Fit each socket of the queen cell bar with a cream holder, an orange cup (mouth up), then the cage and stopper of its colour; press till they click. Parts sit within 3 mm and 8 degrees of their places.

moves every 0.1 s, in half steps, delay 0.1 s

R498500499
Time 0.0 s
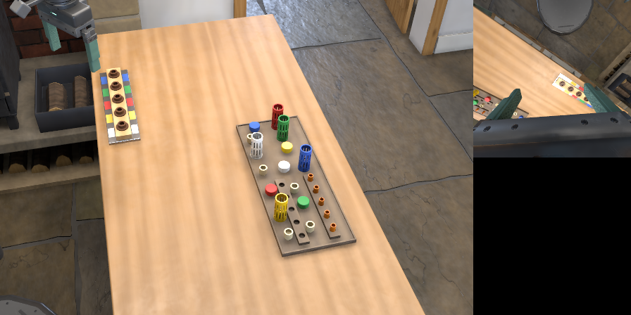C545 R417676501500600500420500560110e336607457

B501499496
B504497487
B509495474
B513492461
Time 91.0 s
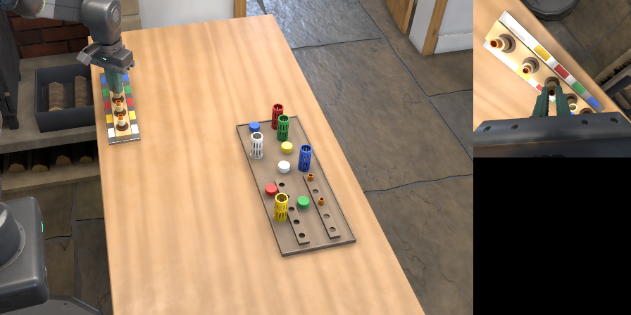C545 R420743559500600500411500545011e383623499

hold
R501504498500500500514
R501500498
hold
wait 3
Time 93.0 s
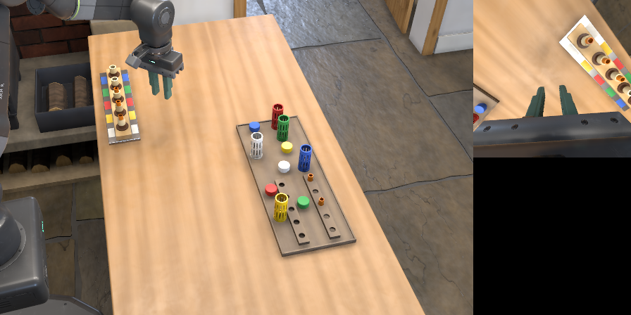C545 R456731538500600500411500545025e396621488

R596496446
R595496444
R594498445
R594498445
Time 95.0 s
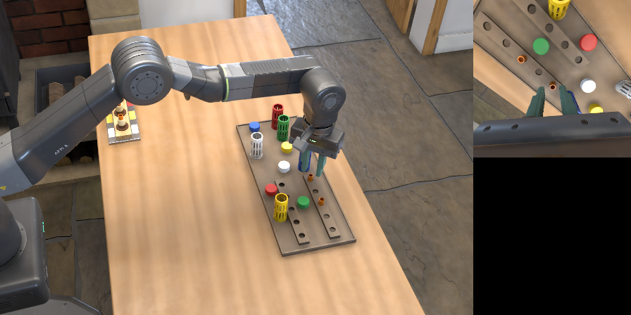C545 R544745488500600500411500545025e455663474

hold
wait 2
R496498501
hold
hold
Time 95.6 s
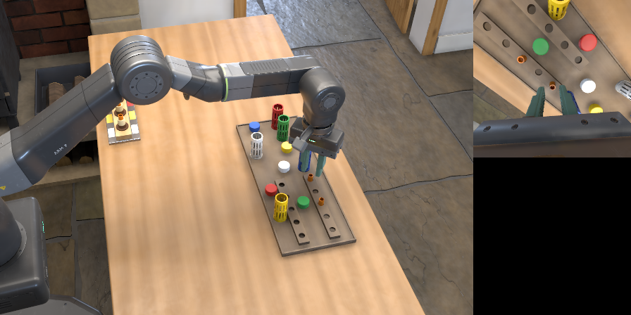C545 R544745488500600500411500545025e455663474

hold
R498514499
R497528501
R497526501
R498516499
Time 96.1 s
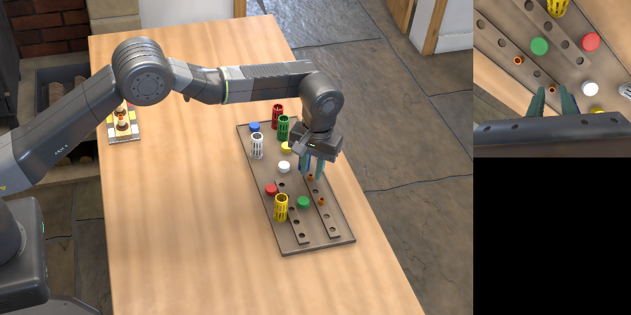C545 R544749489500600500411500545025e455664475

hold
hold
R496498499500500500484
hold
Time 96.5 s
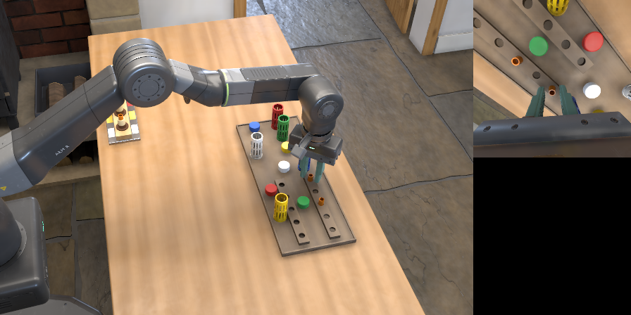C545 R544750488500600500411500545025e456665475

hold
hold
hold
hold
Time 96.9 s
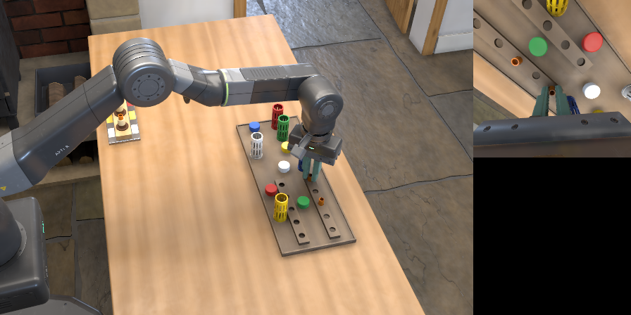C545 R544750488500600500411500545011e455665475

hold
R498500499500500500497
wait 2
R498480499
R497456501
R490430505
R477422512
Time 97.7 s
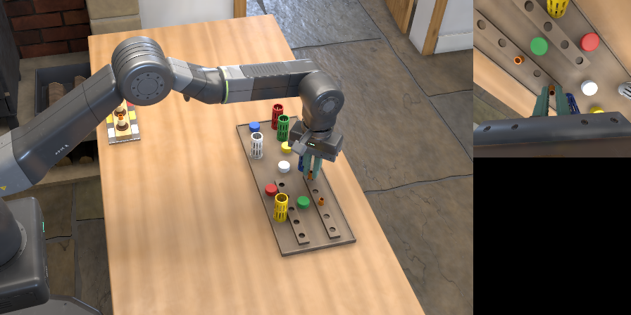C545 R544746489500600500411500545011e455663475

R449432530
R422454549
R408470560
R406482559
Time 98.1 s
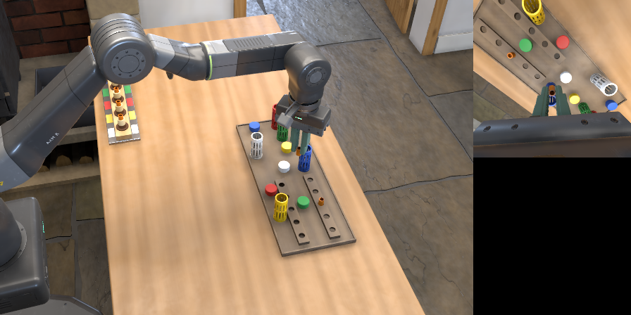C545 R533732495500600500411500545011e445650477

R404490558
R404492558
R404494558
R404498558
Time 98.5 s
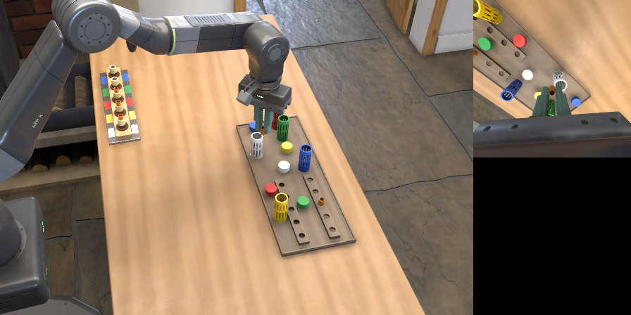C545 R513730509500600500411500545011e431637481

R406500559
R406500559
R404502558
R404504558
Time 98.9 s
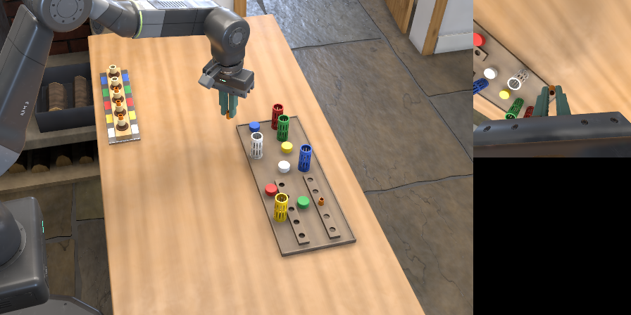C545 R493730522500600500411500545011e418630485

R405504556
R407504557
R406504559
R404504558
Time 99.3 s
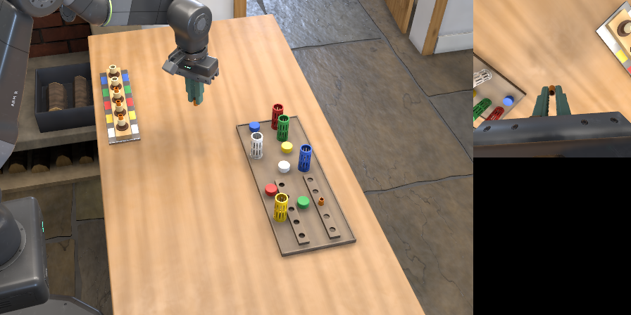C545 R472731536500600500411500545011e407626489

R405504556
R407506557
R407506557
R405506556
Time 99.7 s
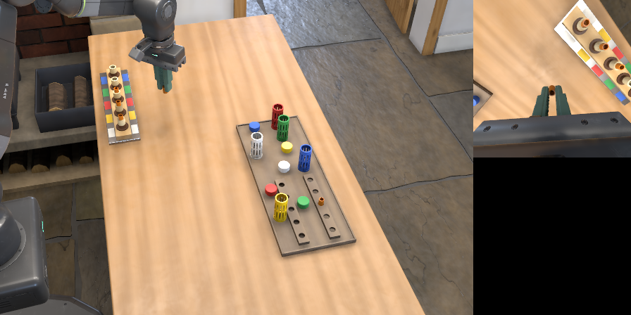C545 R451733549500600500411500545011e397624494

R405506556
R407508557
R412510554
R420510549
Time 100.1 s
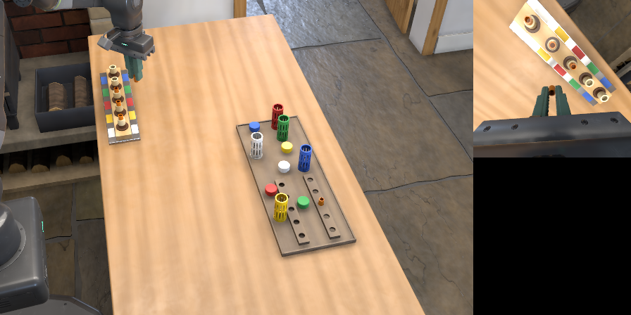C545 R431734563500600500411500545011e387624499

R438510537
R456510526
R477508512
hold
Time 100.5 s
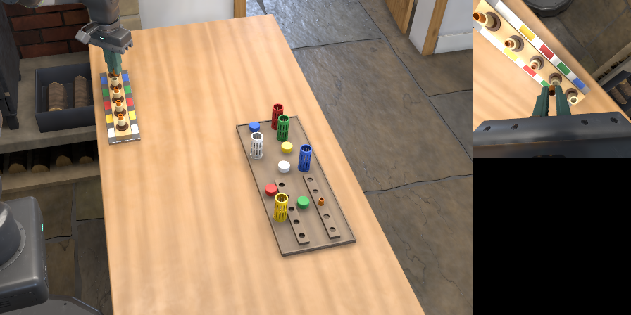C545 R417737572500600500411500545011e381626504

hold
hold
R499498497
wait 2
R501498496
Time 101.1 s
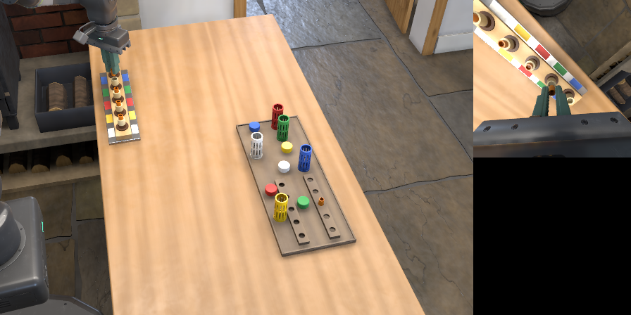C545 R416738572500600500411500545011e381626504

hold
hold
hold
R499508497
R499518497
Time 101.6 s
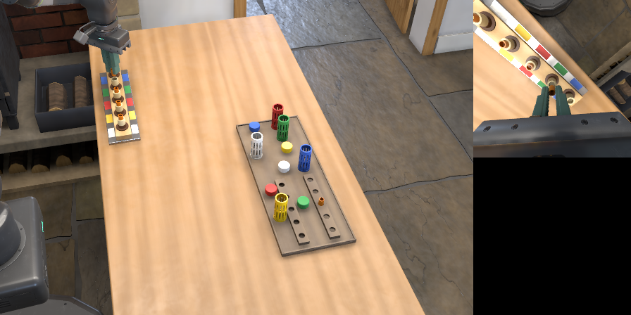C545 R416738572500600500411500545011e381626504

R499518497
R501514498
R501510498
R499512497
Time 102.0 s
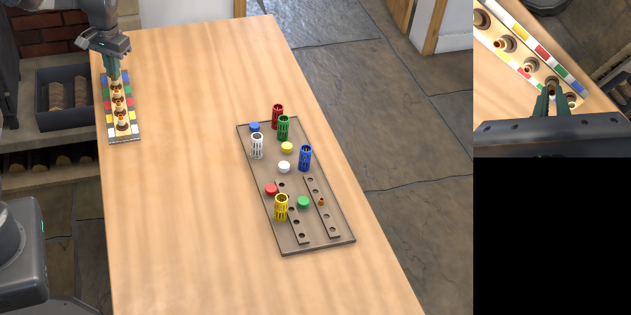C545 R416741572500600500411500545011e382628506

R499514497
R499514497
R499510497
hold
hold
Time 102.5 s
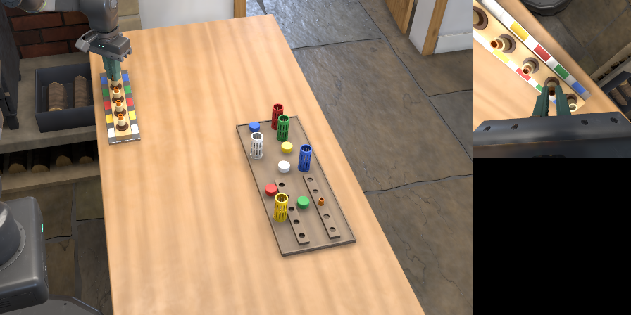C545 R416743572500600500411500545011e382628507

R499504497500500500514
R499500497
hold
R501498498
hold
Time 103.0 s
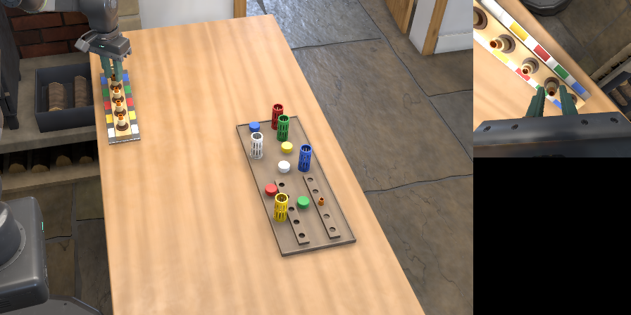C545 R416743572500600500411500545025e382628507

hold
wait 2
R501480496
R507460492500502500500
R529452475500504500500
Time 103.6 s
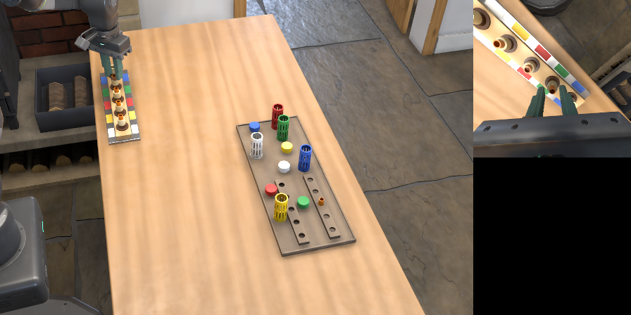C545 R417740572500600500411500545025e382628506

R553456458500506500500
R572468443500508500500
R582478438500508500500
R585486434500508500500
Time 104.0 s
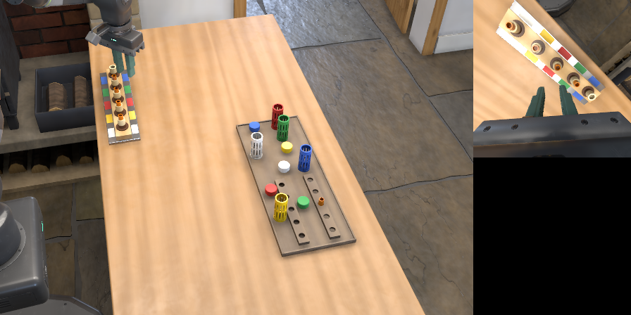C545 R429732562500600500413500550025e385623498

R586490432500508500500
R586496432498510499500
R586498432498510499500
R586500432501508498500
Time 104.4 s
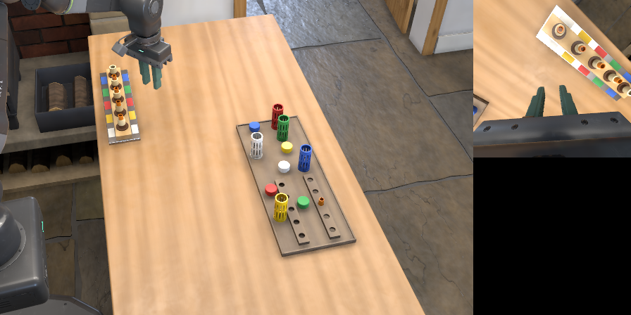C545 R448731548499600500417500555025e393622492

R586500432501508498500
R584502432500508500500
R585504434500508500500
R586504432498508499500
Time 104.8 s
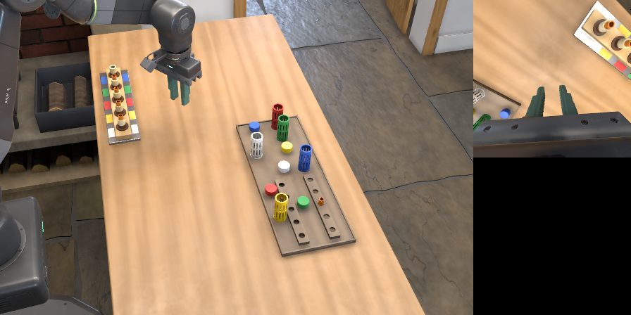C545 R467731533499600500420499560025e403623487

R586504432499510497500
R584506432501510498500
R583506434501508498500
R583506434500508500500
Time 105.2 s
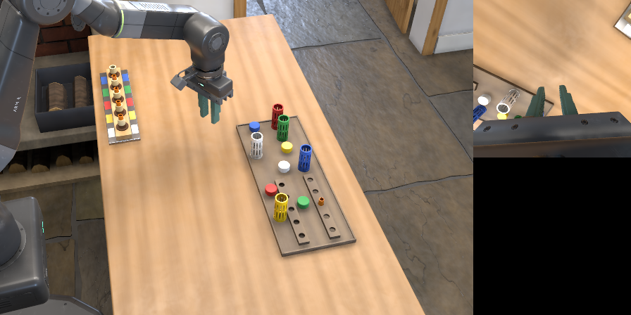C545 R486733518500600500425500566025e413626483

R585506434500508500500
R586508432498508499500
R585508434499508497500
R583508434501510498500
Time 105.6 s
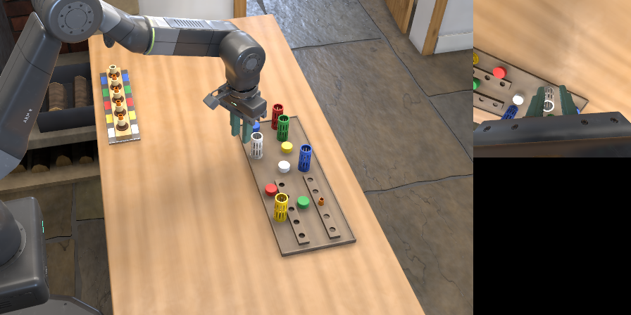C545 R505735503499600500429500570025e426632479

R583508434500510500500
R585510434500508500500
R585512434501508498500
R583514434501508498500
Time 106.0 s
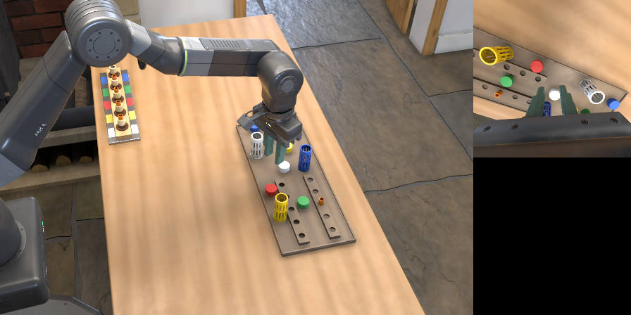C545 R524737489499600500434499575025e438641474

R581514435498508499500
R577516440498508499500
R569520446501508498500
R553522458501506498500
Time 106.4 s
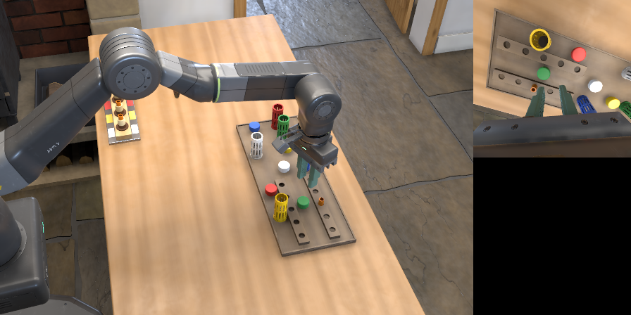C545 R542741475499600500438500579025e452655468

R534520473500504500500
R517512486
hold
hold
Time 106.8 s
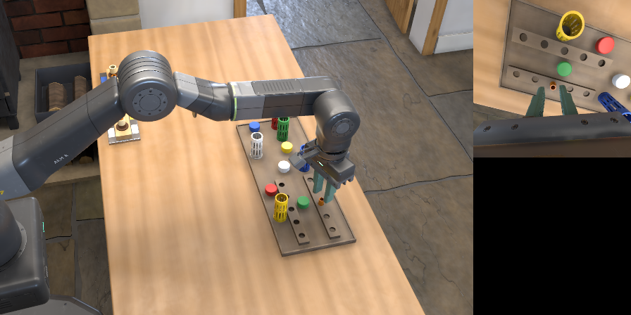C545 R549745469499600500440499580025e458665465

hold
hold
hold
R497498503
hold
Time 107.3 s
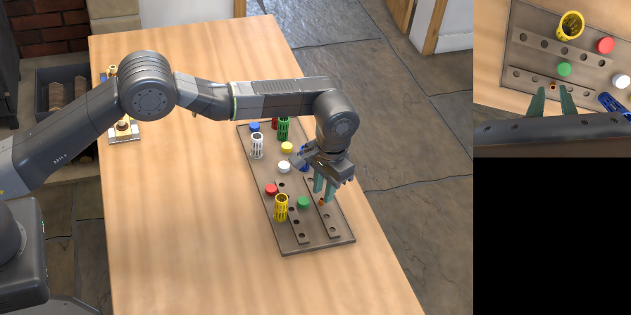C545 R548745469499600500440500580025e458665465

hold
hold
R497514501
R497530501
R497528501
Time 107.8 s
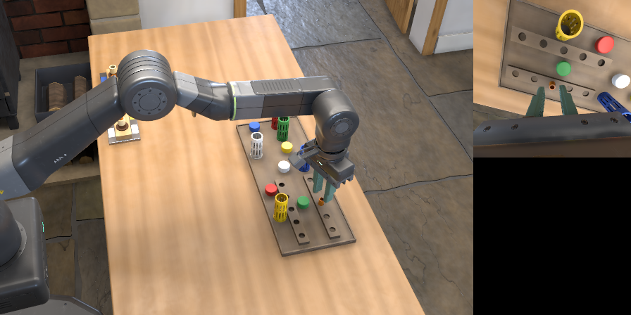C545 R548746470500600500440500580025e458665465

R498514499
R498504499
hold
R498498499501500498484
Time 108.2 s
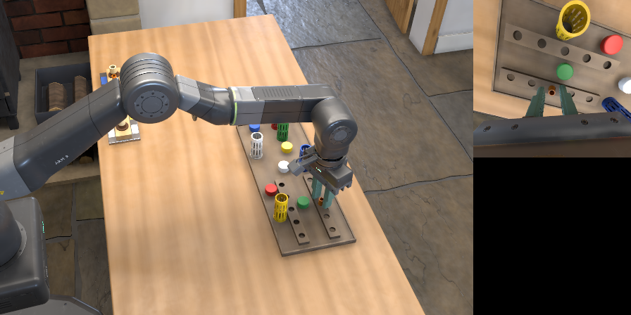C545 R548750470499600500440500580025e459666466

hold
hold
hold
hold
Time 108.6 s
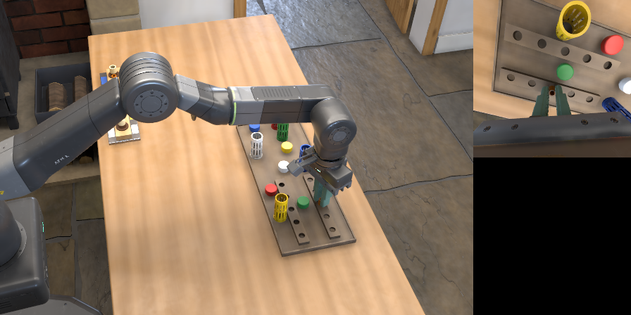C545 R548750470500600500440500580011e459666465

hold
R497480501500500500497
R494458505
R476444518
R456442534
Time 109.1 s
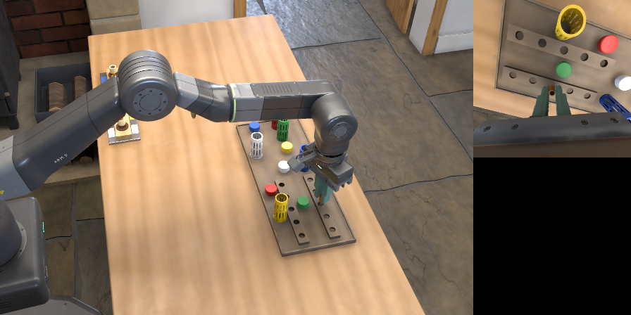C545 R548746470500600500440500580011e458664466

R436450551
R422464562
R416476568
R415482570
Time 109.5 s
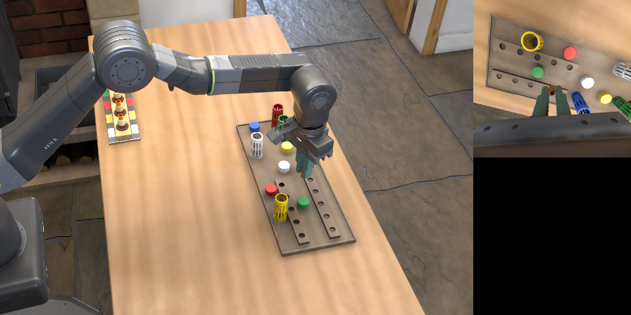C545 R536736481500600500440500580011e447649470

R414486570
R414488568
R414490568
R415492570
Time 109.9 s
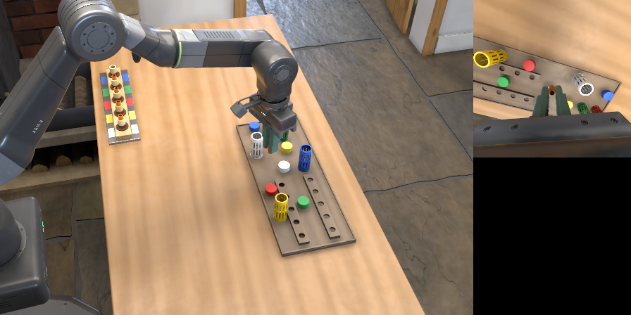C545 R517733497500600500440500580011e434638476

R414494570
R414494568
R416494568
R416496568
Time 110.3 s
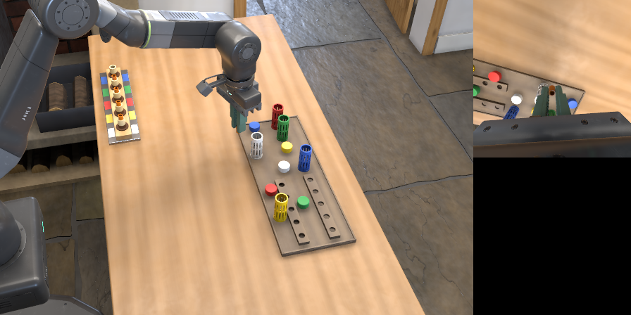C545 R499732512500600500441500580011e422631481

R414498568
R414498568
R414498568
R416498568
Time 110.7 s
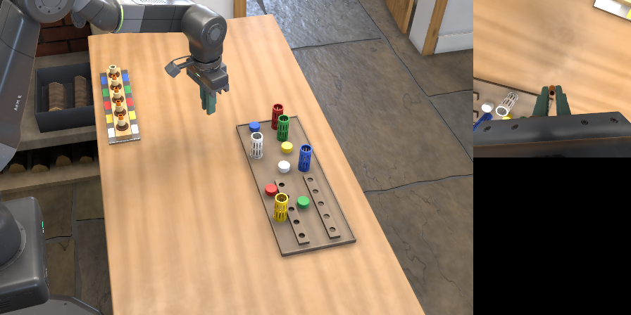C545 R481731528500600500441500580011e411627486

R416500568
R416500568
R414500568
R414500568
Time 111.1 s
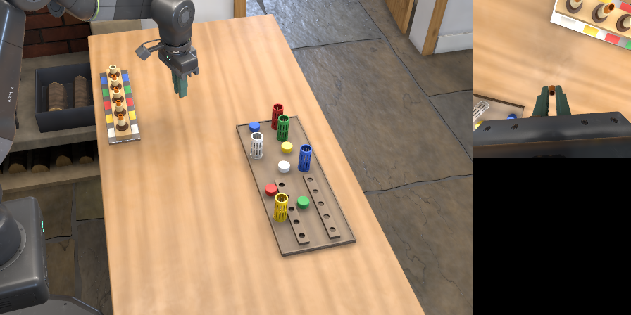C545 R462732544500600500440500580011e402625492

R414500568
R416500568
R417502566
R415502566
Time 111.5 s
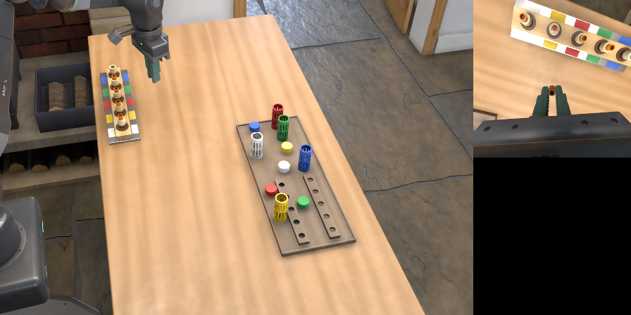C545 R444732560500600500441500580011e393625498

R415504566
R417508566
R422510564
R430512558
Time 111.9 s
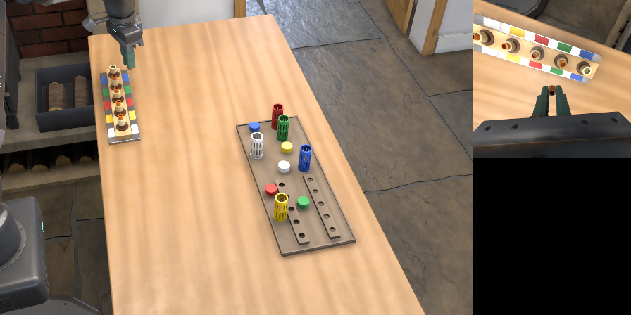C545 R426733575500600500441500580011e385628506

R445516542
R463518526
R481510513
hold
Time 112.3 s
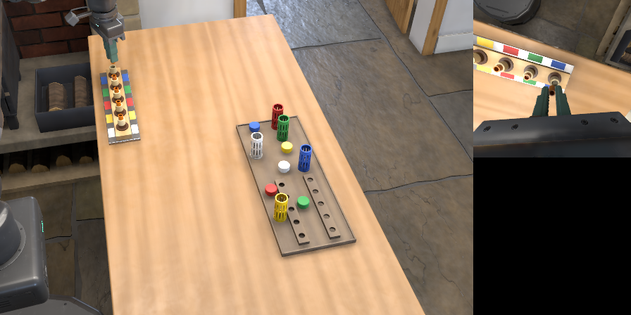C545 R413737585500600500440500580011e380632512

hold
hold
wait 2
R501498496
hold
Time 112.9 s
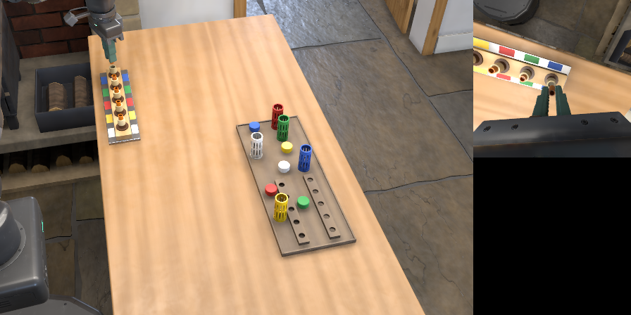C545 R413738586500600500440500580011e380632512

R501498496
hold
hold
R499508497
R499518497
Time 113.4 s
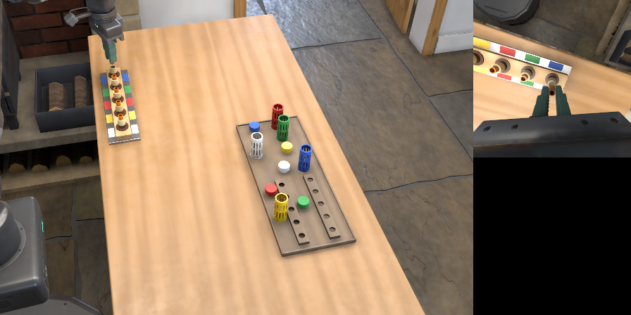C545 R413738586500600500440500580011e380632512

R499518497
R499514497
R499510497
R501510498
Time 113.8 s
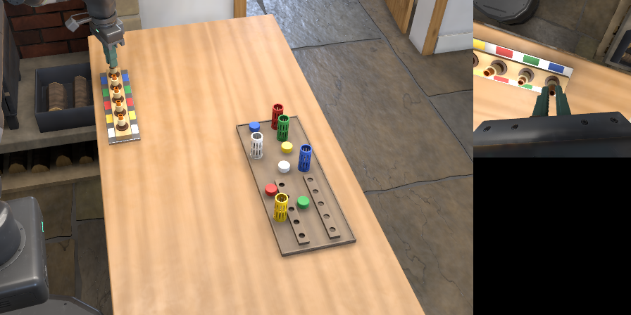C545 R413742586500600500440500580011e380633514

R501514498
R501514498
R501510498
hold
hold
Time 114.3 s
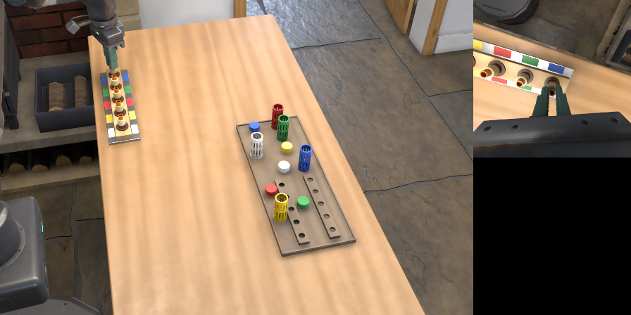C545 R413743586500600500440500580011e380634515

R501504498498500499514
R501500498
hold
hold
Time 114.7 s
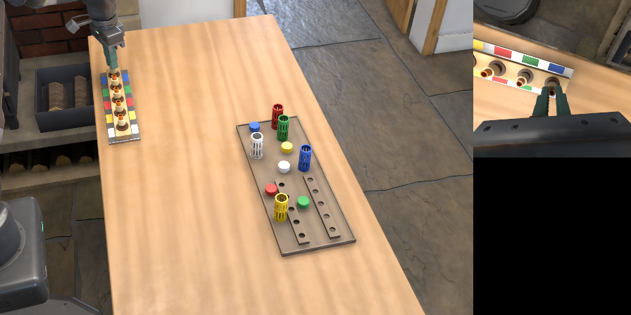C545 R413743586500600499440501580021e380634515

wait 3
R499498497
hold
hold
R501478496
R509460490502500501516
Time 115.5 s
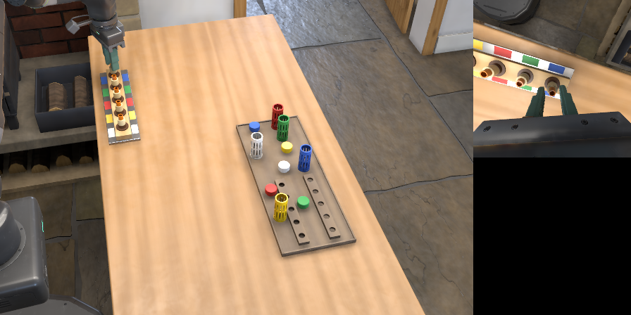C545 R413743586500600500440501580025e380634515

R534454473
R558460453
R577470442
R585480436
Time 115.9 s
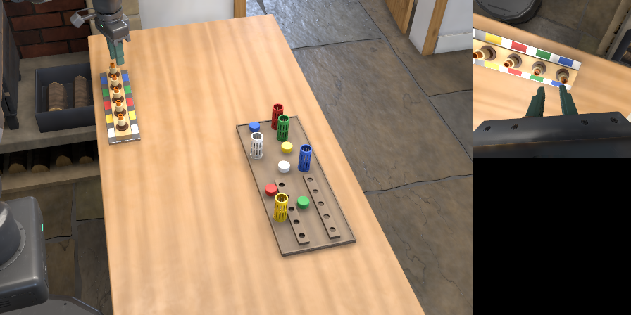C545 R420735580500600500440500580025e383630508

R588484433
R588490431
R590492432
R590494432
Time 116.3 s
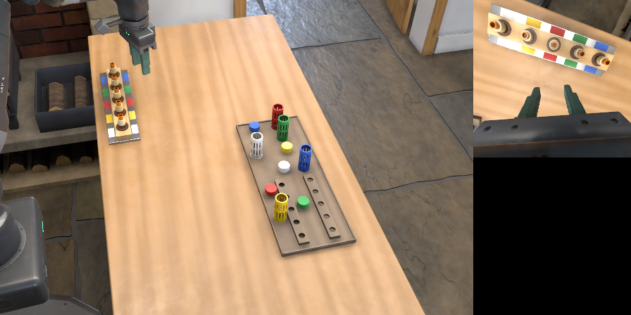C545 R439731566500600501440499580041e391626501

R588496431
R588498431
R588498431
R588500431
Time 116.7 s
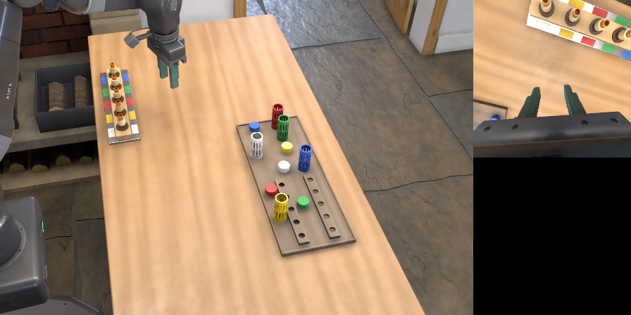C545 R459731551500600501440499580041e401626495

R588500431
R588500431
R588500431
R588500433
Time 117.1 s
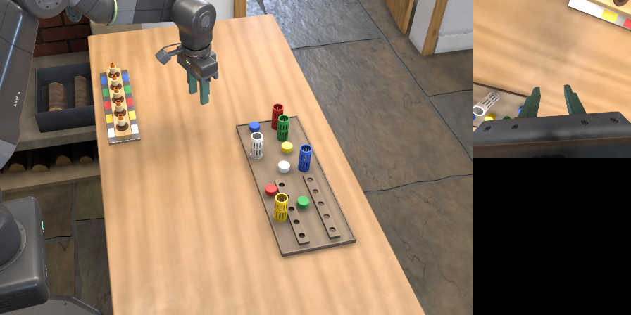C545 R479731536500600501440499580041e411628490

R588500433
R588502433
R583506436
R575506441
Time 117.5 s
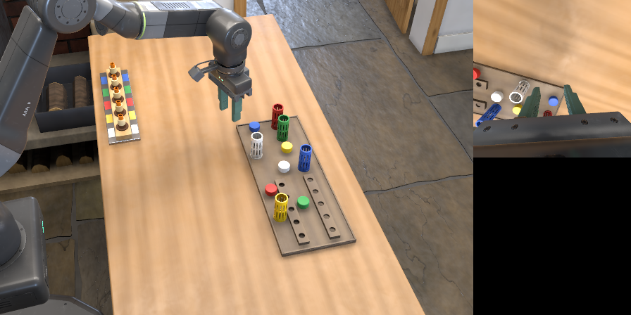C545 R498732521500600501440499580041e422633485

R558508453
R540510466
R520506483
hold
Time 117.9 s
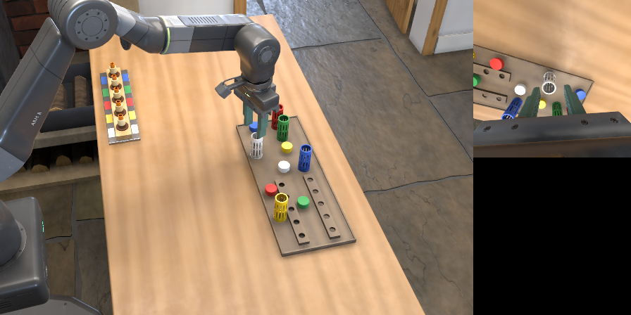C545 R512734511500600500440499580041e431638482

hold
hold
hold
hold
hold
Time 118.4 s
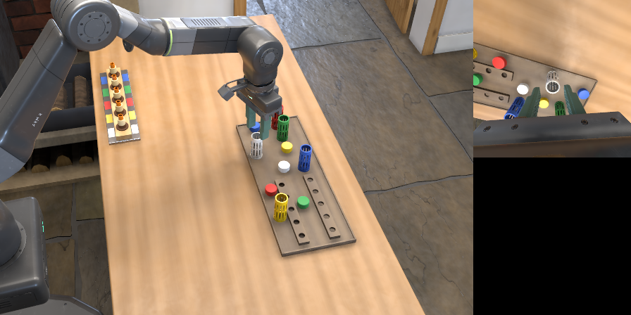C545 R512734510500600500440500580041e432639482

R497498501
hold
hold
hold
R499534497
